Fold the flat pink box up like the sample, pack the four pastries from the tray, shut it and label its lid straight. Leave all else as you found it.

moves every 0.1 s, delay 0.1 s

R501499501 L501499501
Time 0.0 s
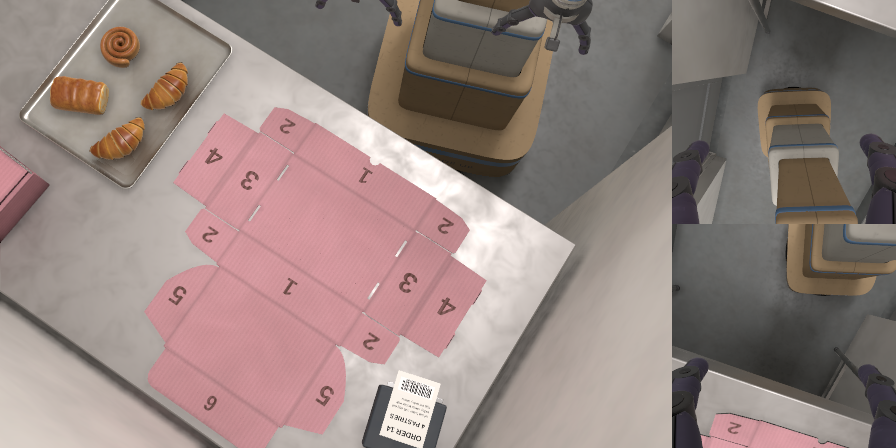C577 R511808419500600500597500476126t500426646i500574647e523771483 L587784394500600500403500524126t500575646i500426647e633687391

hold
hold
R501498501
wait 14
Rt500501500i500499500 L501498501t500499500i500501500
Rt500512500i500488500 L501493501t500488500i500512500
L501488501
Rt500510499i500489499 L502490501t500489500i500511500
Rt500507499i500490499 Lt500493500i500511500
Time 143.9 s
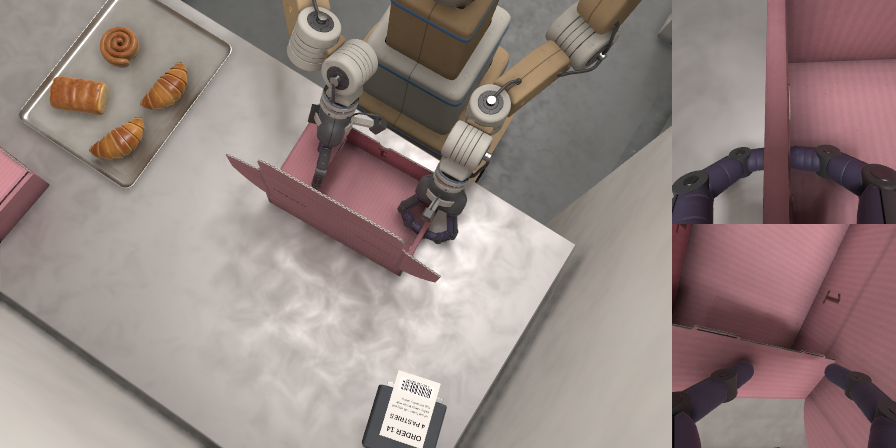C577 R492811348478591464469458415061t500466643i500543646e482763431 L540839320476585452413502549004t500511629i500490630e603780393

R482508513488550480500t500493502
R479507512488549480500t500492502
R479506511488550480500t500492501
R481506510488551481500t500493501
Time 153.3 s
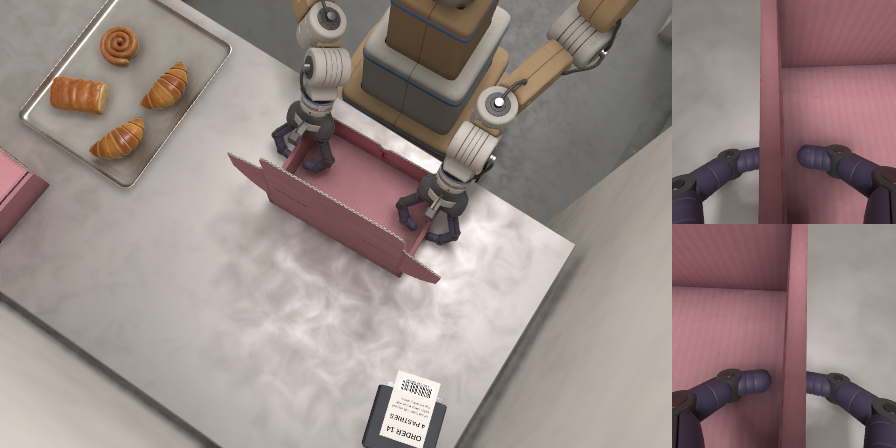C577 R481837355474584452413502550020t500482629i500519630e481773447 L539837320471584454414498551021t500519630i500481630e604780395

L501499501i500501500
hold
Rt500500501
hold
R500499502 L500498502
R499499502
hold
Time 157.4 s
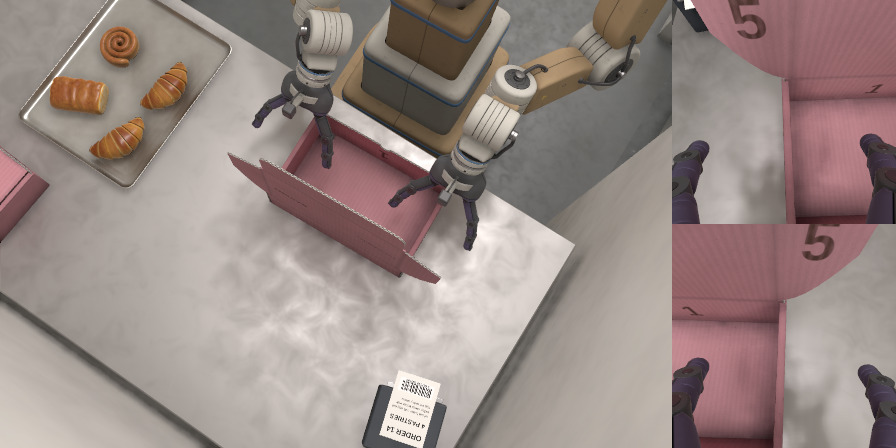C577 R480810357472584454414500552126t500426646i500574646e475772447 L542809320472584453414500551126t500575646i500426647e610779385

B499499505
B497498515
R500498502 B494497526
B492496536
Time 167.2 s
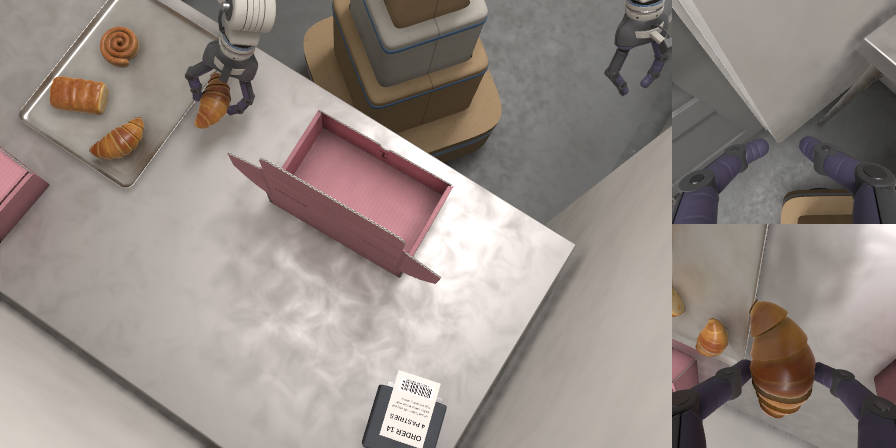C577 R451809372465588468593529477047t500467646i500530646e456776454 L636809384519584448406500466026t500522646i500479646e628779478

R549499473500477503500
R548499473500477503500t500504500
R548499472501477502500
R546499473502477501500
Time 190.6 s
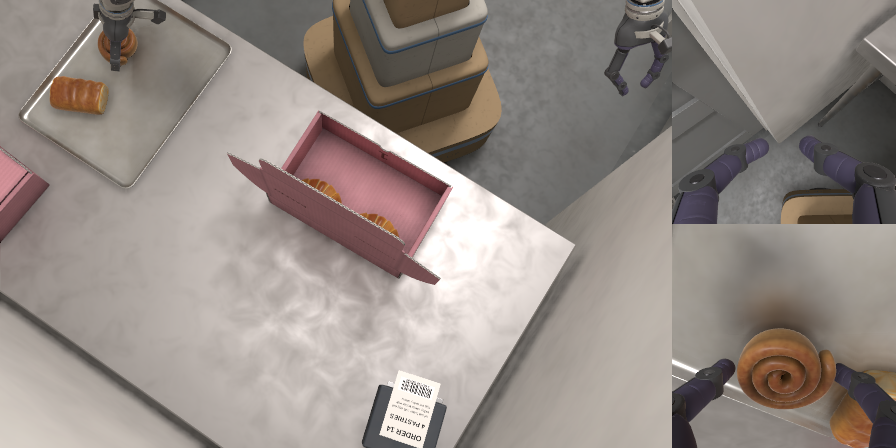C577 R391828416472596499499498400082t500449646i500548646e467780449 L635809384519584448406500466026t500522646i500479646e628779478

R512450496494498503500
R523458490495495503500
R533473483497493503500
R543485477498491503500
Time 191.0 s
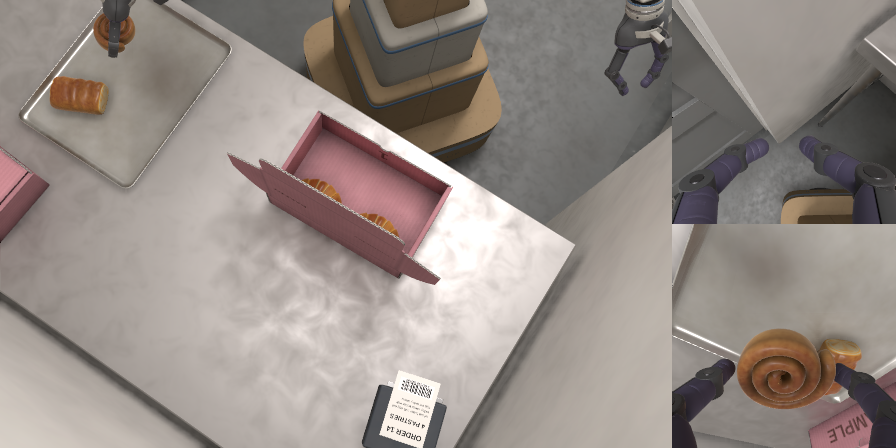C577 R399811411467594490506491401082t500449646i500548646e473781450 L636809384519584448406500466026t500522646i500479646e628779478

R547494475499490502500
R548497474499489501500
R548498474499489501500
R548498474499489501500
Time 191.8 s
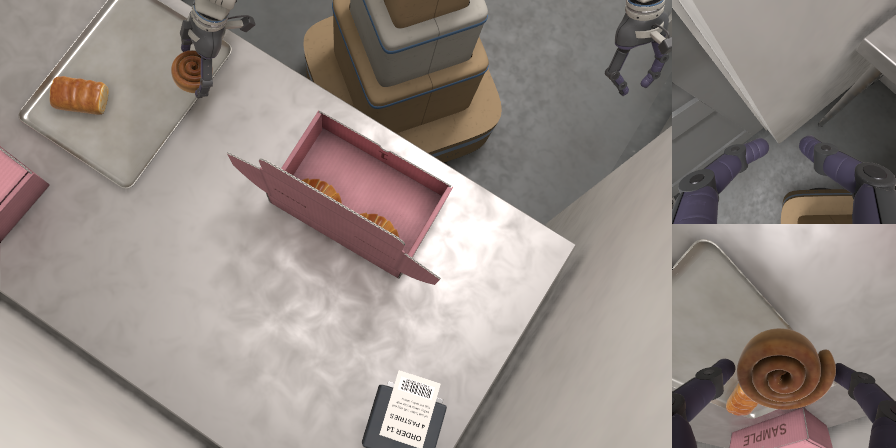C577 R439809388465591478535492407082t500449646i500548646e471779463 L636809384519584448406500466026t500522646i500479646e628779478

R549499474499489501500
R549498474499489501500
R549498474499489501500
R549498474499489501500
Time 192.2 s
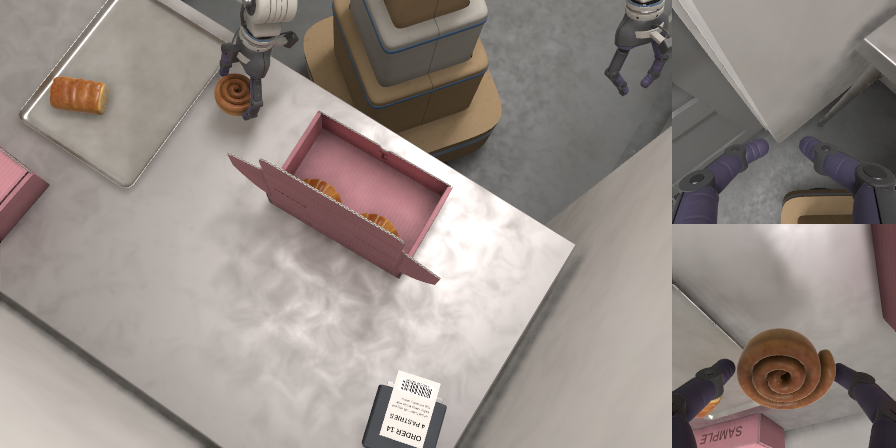C577 R460809377466590472550492413082t500449646i500548646e464779454 L636809384519584448406500466026t500522646i500479646e628779478

R548499474500489500500
R548499474500489500500
R548499474501489500500
R548499474502489500500
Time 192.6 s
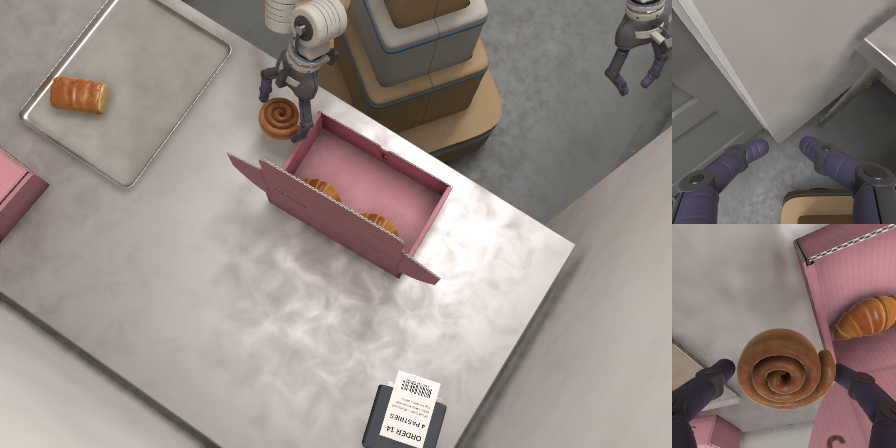C577 R480809365469589468562493422082t500449646i500547646e467780438 L636809384519584448406500466026t500522646i500479646e628779478

R548500474502489500500
R547501475502489499500
R547501475503489499500
R547500474503489499500
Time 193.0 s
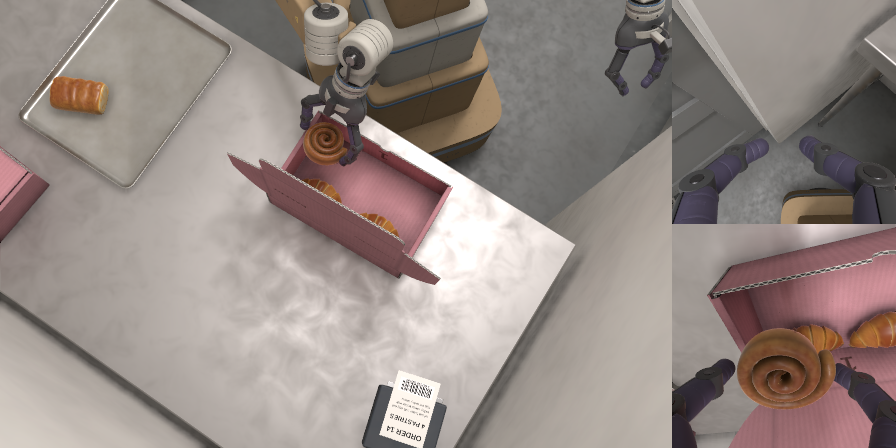C577 R500810354474591467574497433082t500449646i500548646e477778423 L636809384519584448406500466026t500522646i500479646e628779478

R547500474503489499500
R548501474503489499500
R547501475503490499500
R543500476503490499500
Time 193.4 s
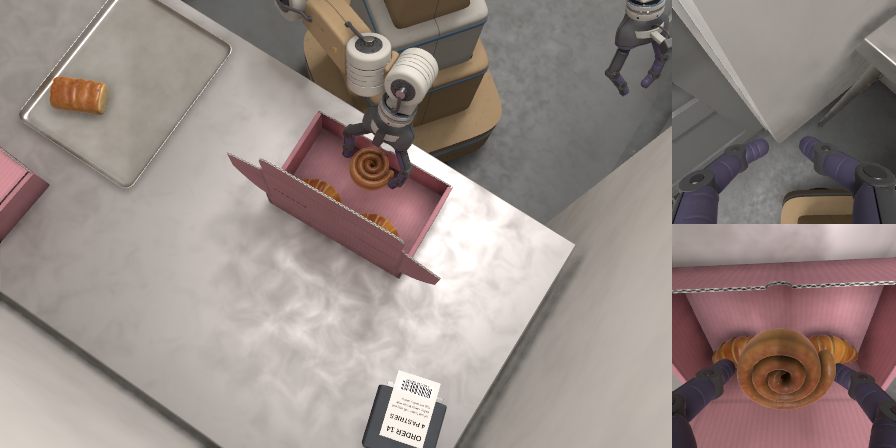C577 R521811342479592468583500445082t500449646i500548646e489770408 L636809384519584448406500466026t500522646i500479646e628779478

R526499486
R509498496
hold
hold
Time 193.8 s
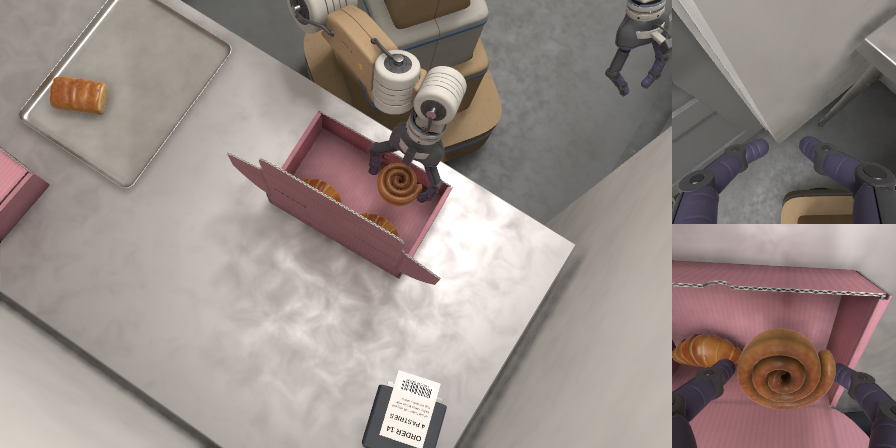C577 R528811338481593468586500449082t500449646i500548646e494767404 L636809384518584448406500466026t500522646i500479646e628779478

hold
hold
R499499501
R499499501
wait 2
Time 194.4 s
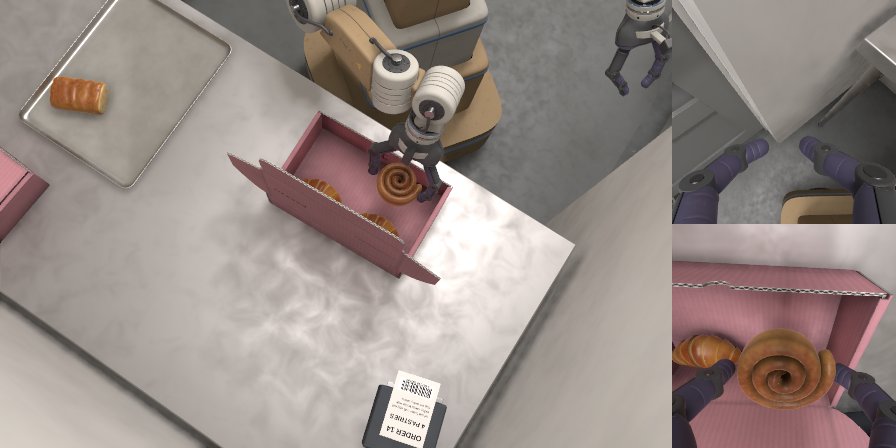C577 R528811338481593468586500449082t500449646i500548646e493767404 L636809384518584448406500466026t500522646i500479646e628779478

R499514501504499497500
R500530501509499495500
R501536503507500496500
R503536506
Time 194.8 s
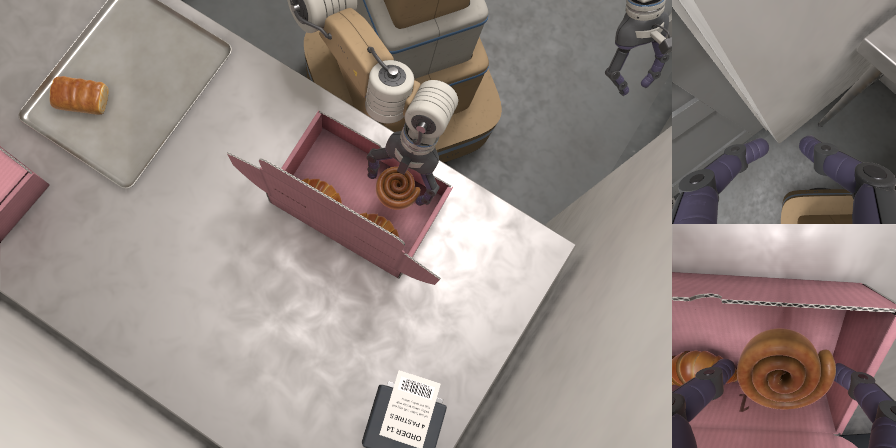C577 R528822338486596476586500449082t500449646i500548646e494766403 L636809384519584448406500466026t500522646i500479646e628779478

R502532507
R501526505
R500518502
R499511501
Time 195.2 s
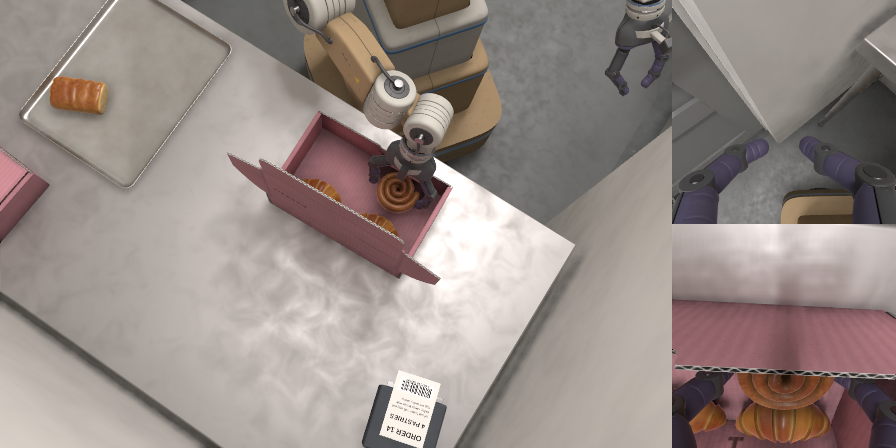C577 R529834340486596477586500449082t500449646i500548646e493766403 L636809384519584448406500466026t500522646i500479646e628779478

R499505501
R500502501
hold
hold
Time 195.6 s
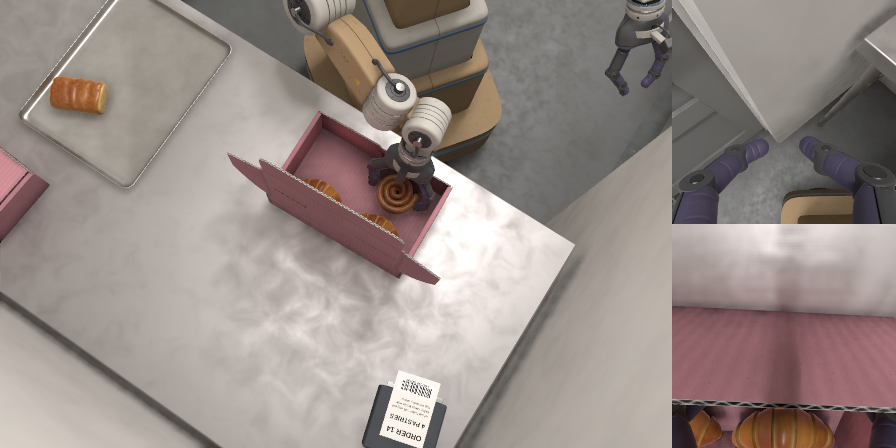C577 R529836340486596476586500449082t500449646i500547646e493766403 L636809384518584448406500466026t500522646i500479646e628779478

Rt500503500i500496500
Rt500501500i500499500
Rt500499500i500501500
Rt500497500i500503500
Rt500496500i500504500
hold
Rt500499500i500504500
Rt500501500
hold
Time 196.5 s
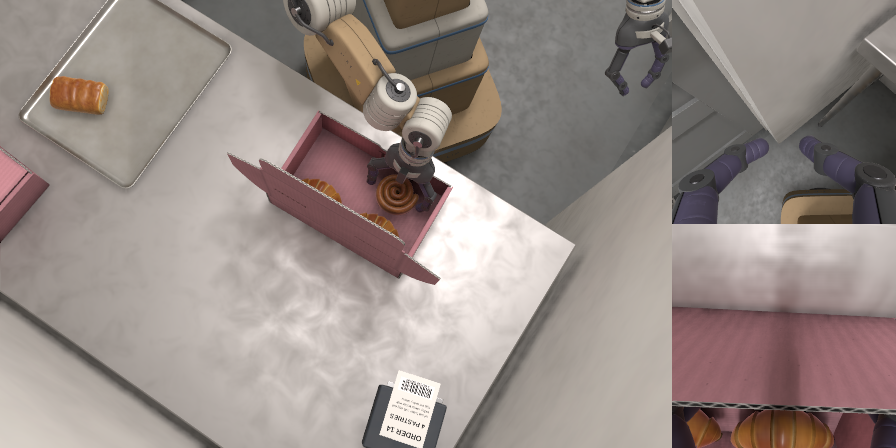C577 R529836340486596476586500449091t500446646i500553646e493766403 L636809384518584448406500466026t500522646i500479646e628779478

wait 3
R499498502
R499493502
R499485501
R498472499
R498460497
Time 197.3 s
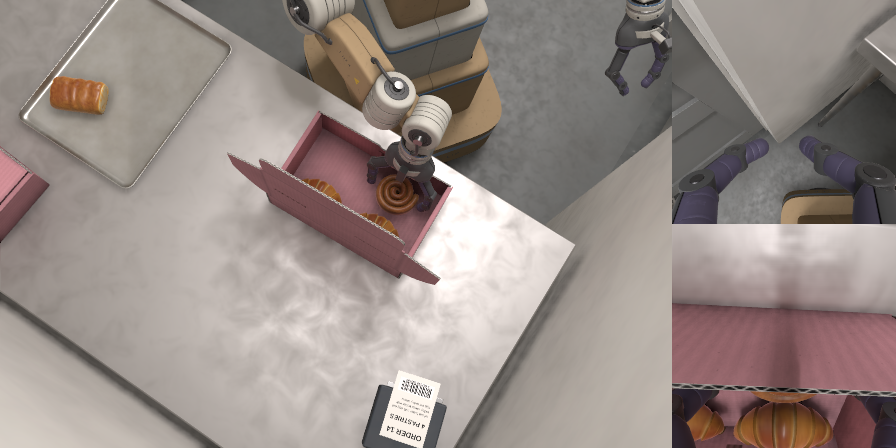C577 R529832340486596476586500449091t500446646i500553646e493767403 L636809384518584448406500466026t500522646i500479646e628779478

R498451497
R494451499499502500500t500495500i500505500
R476467508497511497500t500486500i500515500
R456484517494521494500
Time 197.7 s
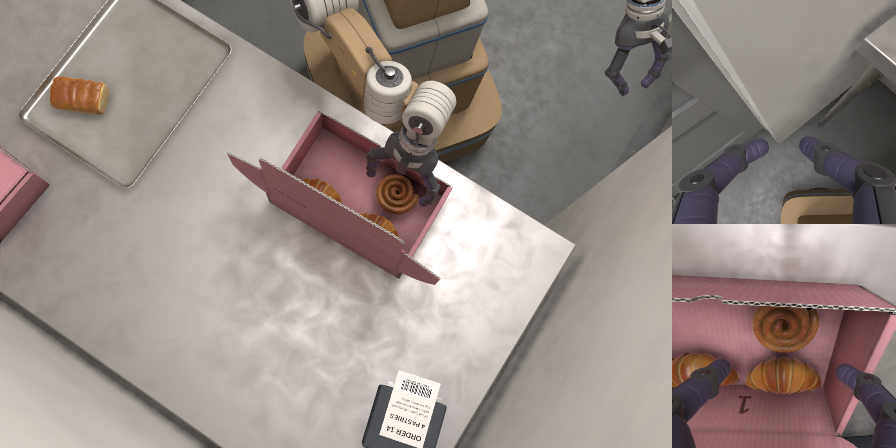C577 R526813338487596475585498447096t500443646i500556647e494769407 L636809384518584448406500466026t500522646i500479646e628779478

R445495522492526494500t500491500i500510500
R443496524491528494500t500496500
R444496523491528493500
R445496522491527493500
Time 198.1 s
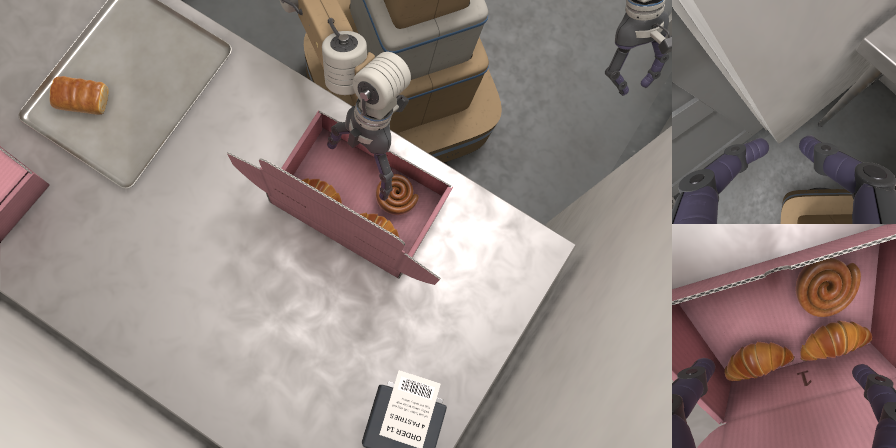C577 R504810347486594469558482421122t500431646i500569647e481778423 L636809384518584448406500466026t500522646i500479646e628779478

R446496522492527494500
R447496522492527494500
R447497521493527493500e489503533
R446498520494526492500e499503530
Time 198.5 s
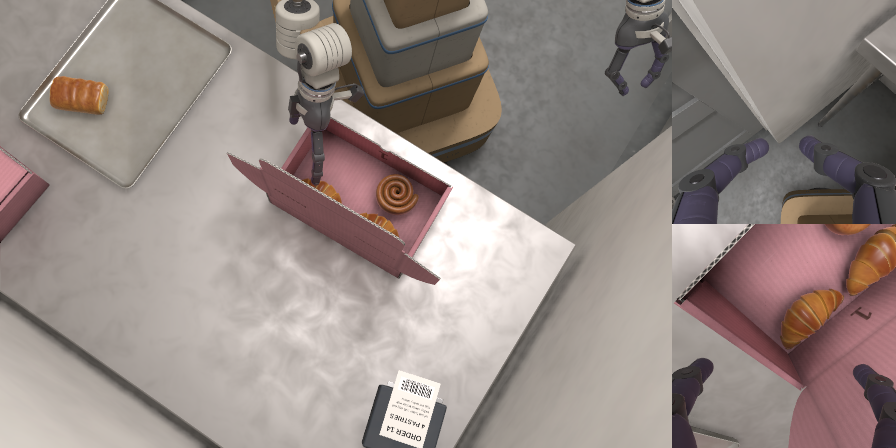C577 R480809356483592464521467408122t500430646i500569647e473781439 L636809384519584448406500466026t500522646i500479646e628779478

R445500520495526491500
R445501518496526491500
R445501517497526490500
R444501518497527490500
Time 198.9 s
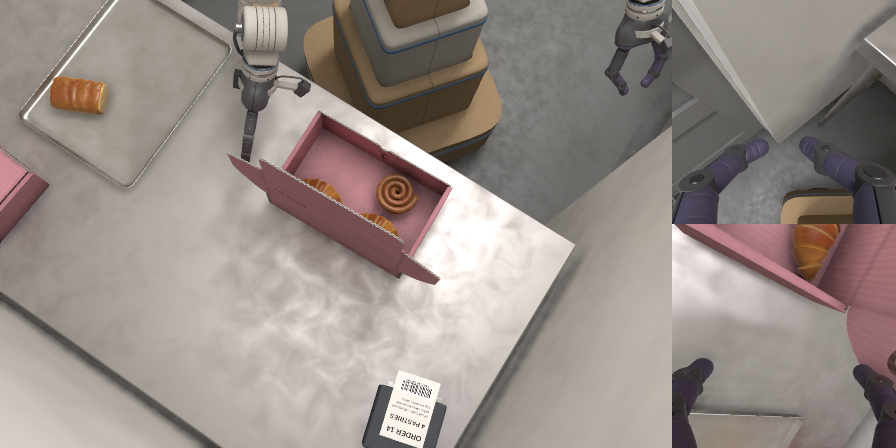C577 R456810364483592464480461410122t500430646i500569647e481782446 L636809384519584448406500466026t500522646i500479646e628779478

R444502518497527490500
R444502518497526490500
R444502518497527489500
R445502518498527489500
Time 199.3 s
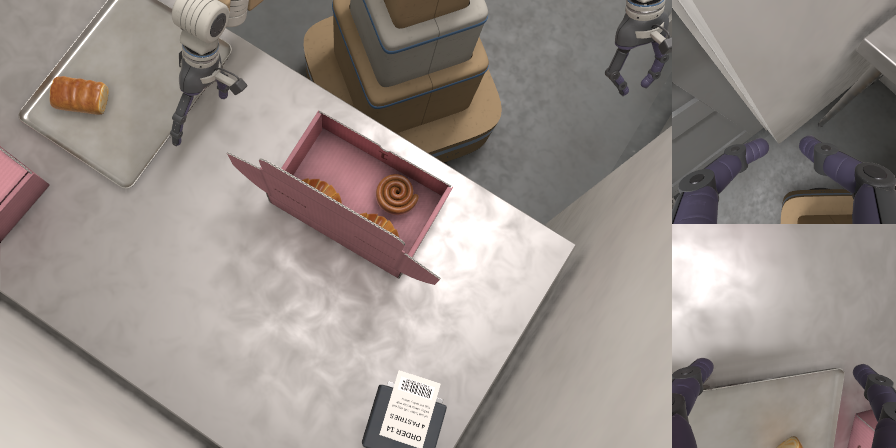C577 R432811372485593466441464428122t500430646i500569647e485781435 L636809384518584448406500466026t500522646i500479646e628779478

R445502517498526490500
R445502517497526490500
R445502517497526489500
R445502517497526489500
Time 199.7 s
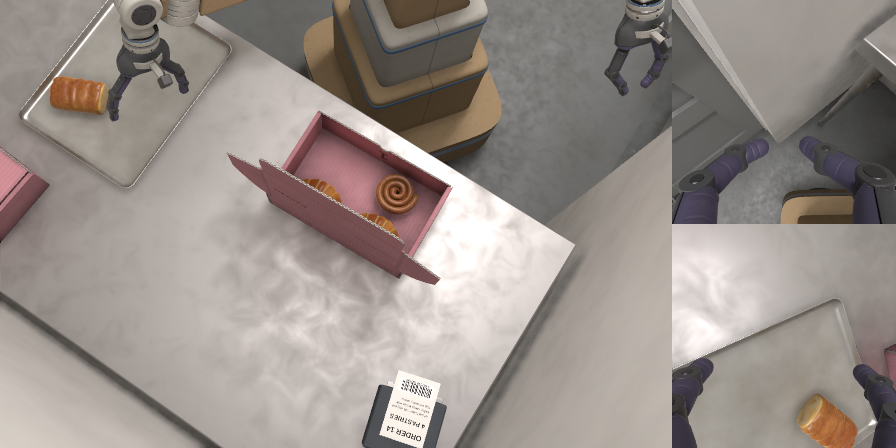C577 R408813379487594468413474459122t500430646i500569647e472777424 L635809384519584448406500466026t500522646i500479646e628779478

R444501517497526489500
R445501517497526489500
R446501517498526489500
R449501516498524490500
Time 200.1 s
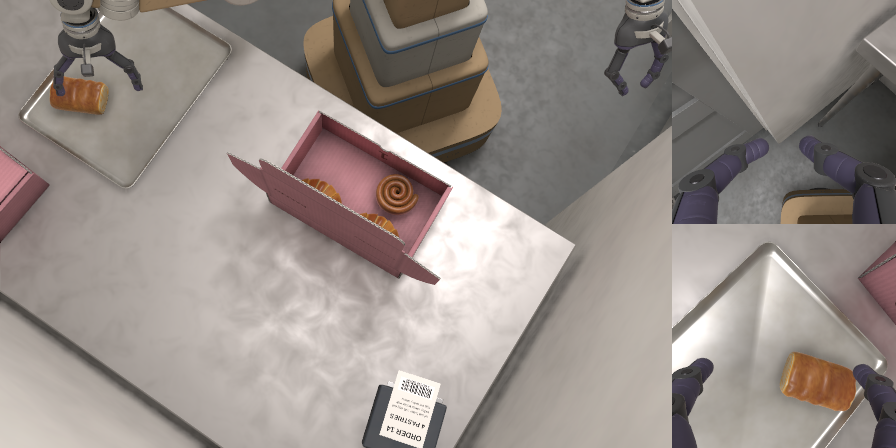C577 R384814386491594468401490496122t500430646i500569647e451769420 L635809384519584448406500466026t500522646i500479646e628779478

R469500510498515494500
hold
R501498500
hold
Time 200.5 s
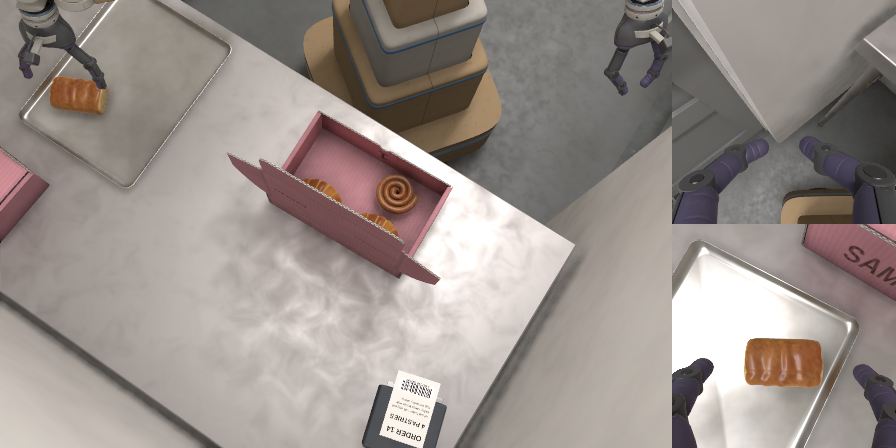C577 R373815390493594467401498515122t500430646i500569647e444764420 L635809384519584448406500466026t500522646i500479646e627779478

R501501501501500500500
R500515501504499498500
R500528501506498497500
R500533501504498498500
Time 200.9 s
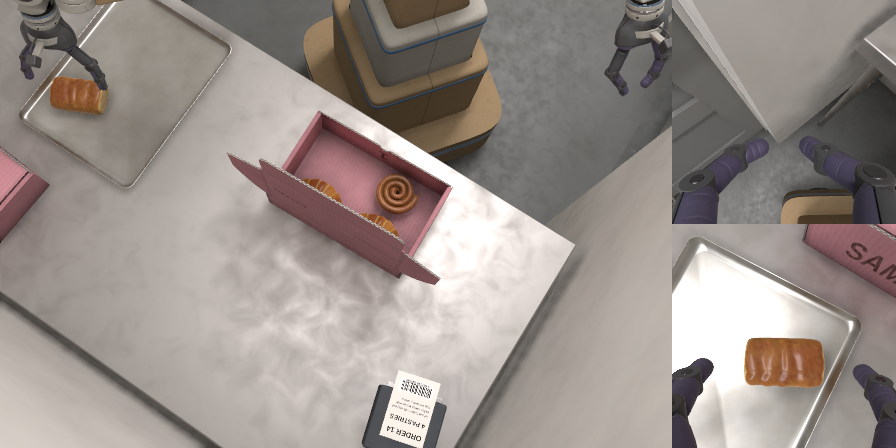C577 R373820390495596471401499514122t500430646i500569647e442763420 L636809384519584448406500466026t500522646i500479646e628779478

R501528501t500505500i500495500
R501522501
R501514501t500505501i500495501
R501506501t500514502i500480503
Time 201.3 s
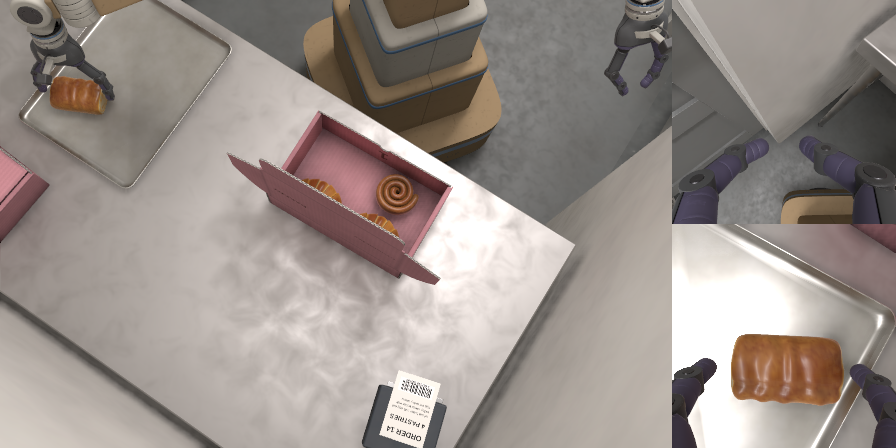C577 R373832390496596473401500512113t500435646i500564647e440762420 L636809384519584448406500466026t500522646i500479646e627779478

Rt500503501i500493501
Rt500511502i500480501
Rt500494499i500508498
Rt500494498i500511497
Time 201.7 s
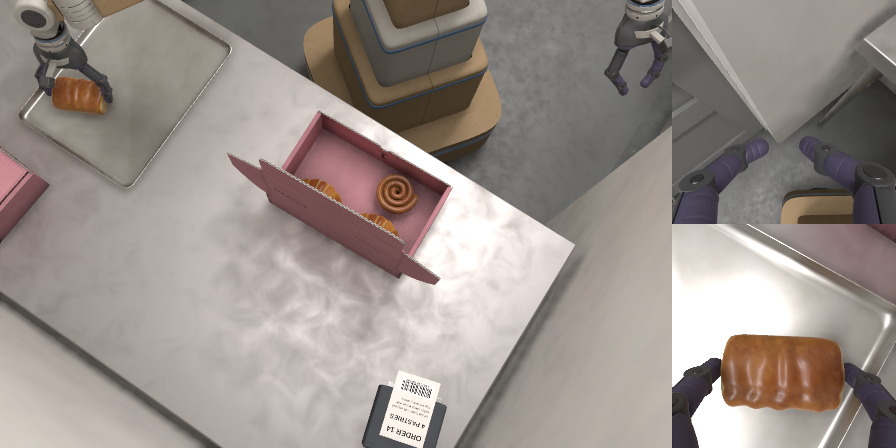C577 R373833390496596473401499512098t500440648i500555648e440762420 L635809384519584448406500466026t500522646i500479646e628779478

Rt500493498i500512497
R501498502t500498499i500505499
Ri500500501
Rt500501500i500498501
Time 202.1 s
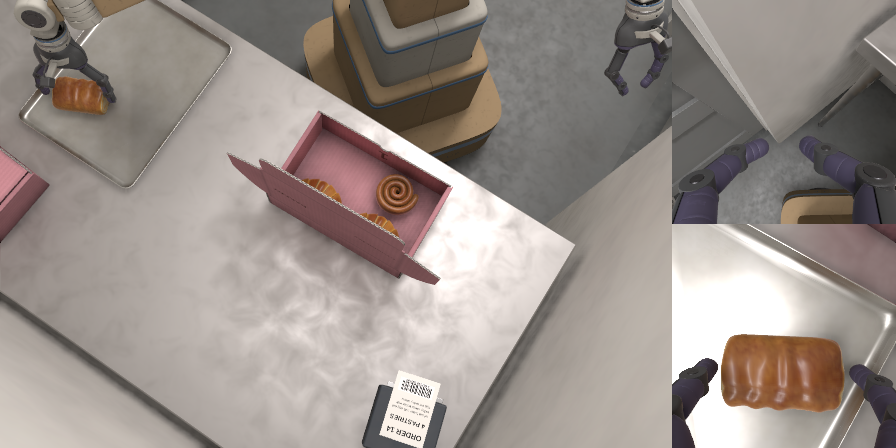C577 R373833390496596473401499512114t500435646i500566646e440762421 L635809384519584448406500466026t500522646i500479646e628779478

R501498501t500501500
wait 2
Rt500505500i500495500
hold
Ri500495500
Rt500502500i500495500
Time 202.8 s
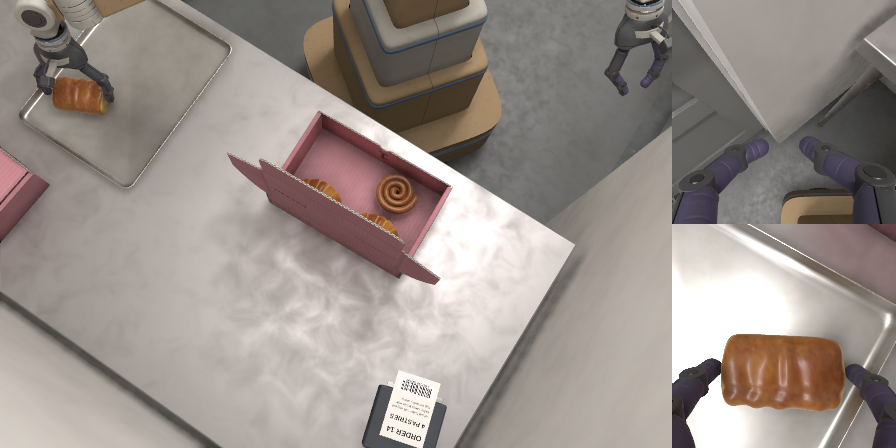C577 R373833390496596473401499512104t500440646i500560647e440762421 L635809384519584448406500466026t500522646i500479646e628779478

Rt500502500i500495500
Rt500502500i500495500
Rt500500501i500497501
Rt500502501i500495501
Rt500504501i500494501
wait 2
R501491501
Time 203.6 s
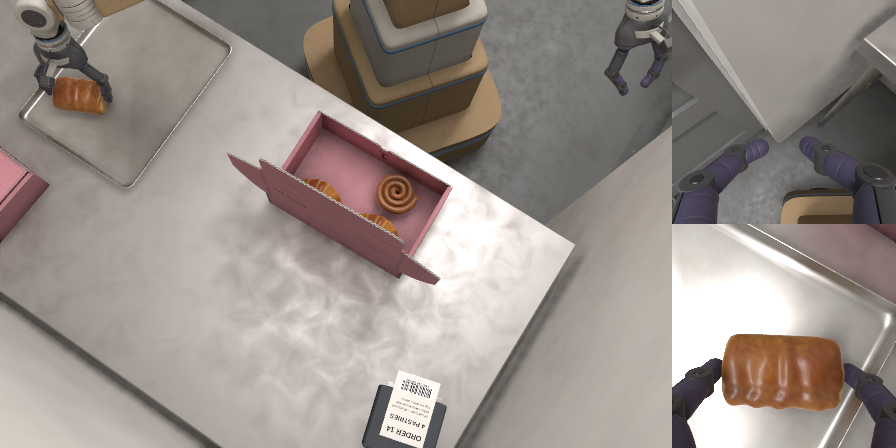C577 R373833390496596473401499512098t500441646i500556647e440762421 L635809384519584448406500466026t500522646i500479646e628779478

R501482501
R501466502498500502500
R504452502495500503500
R513450499494501503500
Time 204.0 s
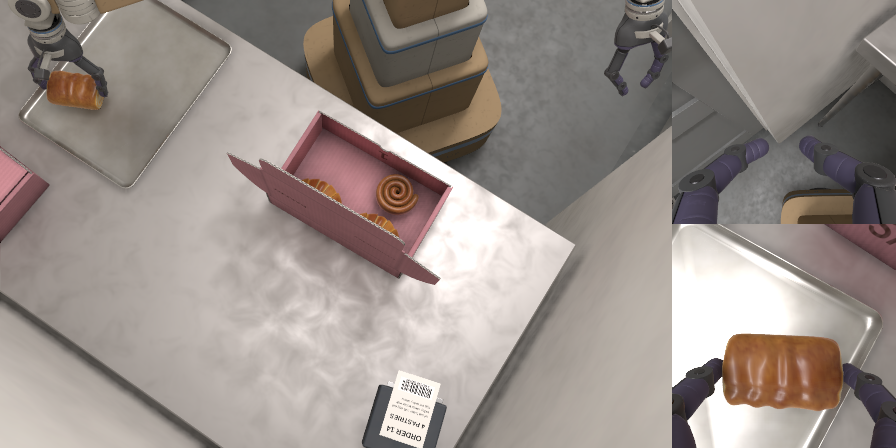C577 R374820390494595470401497512097t500442646i500555647e444764420 L635809384519584448406500466026t500522646i500479646e628779478

R525457495494502502500
R539473491495503501500
R549486489496504501500
R553495488497505500500
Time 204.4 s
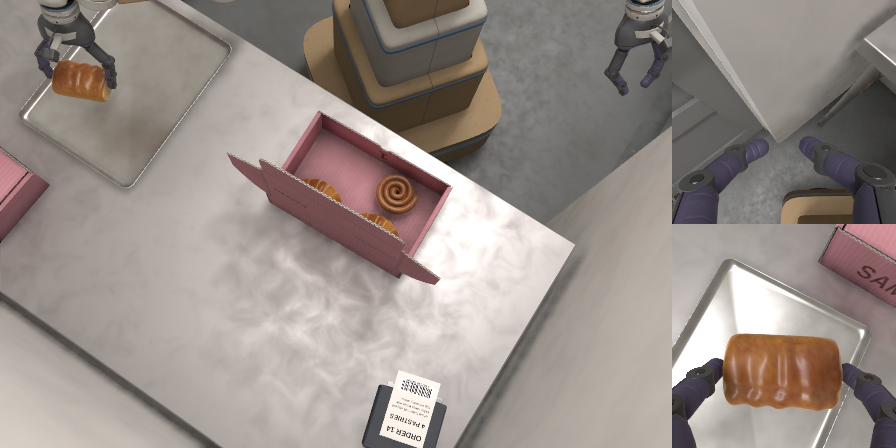C577 R388808386489593464402495517097t500442646i500555647e458772421 L636809384519584448406500466026t500522646i500479646e628779478

R554498488498505500500
R554499487498504499500
R554499487498504499500e540511517
R553499488497504499500e537509522
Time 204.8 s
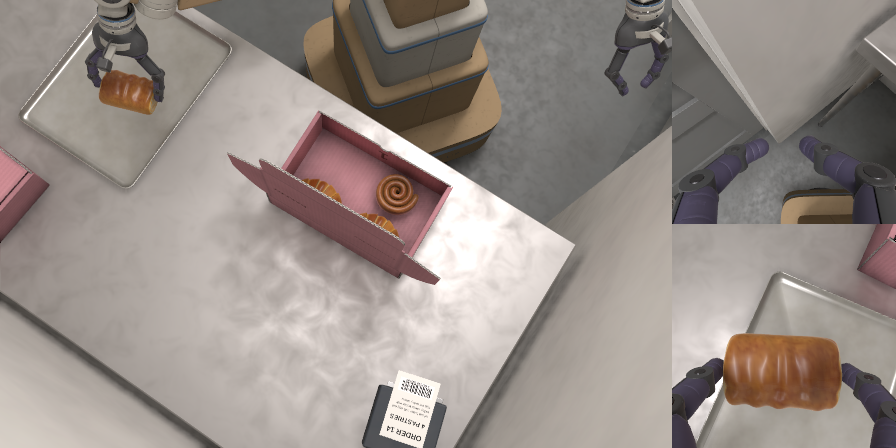C577 R411807380486592463403495524096t500442646i500554647e475779428 L636809384519584448406500466026t500522646i500479646e628779478

R553499488497504500500e530508529
R554499487498505500500t500503500e521506535
R553499487498505500500e509504539
R552498487497504500500t500503500i500496500e494502540
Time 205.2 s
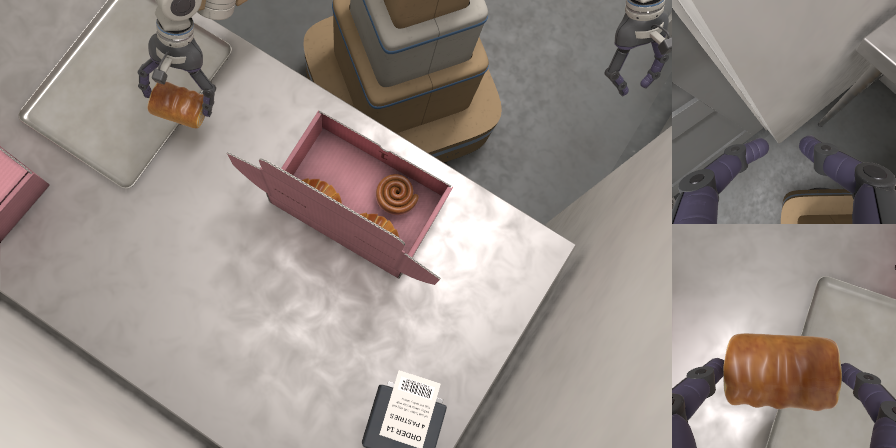C577 R433807374482591461405495532095t500443646i500554647e484782443 L636809384519584448406500466026t500522646i500479646e628779478

R554498487497504499500t500503500i500495500
R554498486497504499500
R554499485498504499500t500504500
R553500484500504498500
